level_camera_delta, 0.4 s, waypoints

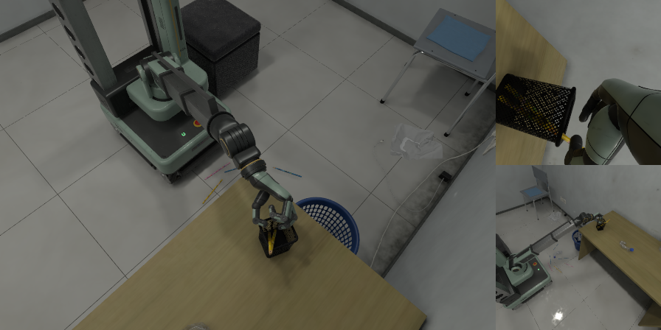R 82 751 243, -12 38 -92, 98 -8 -16, 13, tips 18 27 107, 17 66 108, 6 44 74, -10 40 66. Camera 1624, 3 87 49, 100 -3 0

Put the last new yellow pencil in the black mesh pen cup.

R497496626510476536497t500502500i500499500m500500500r500500500
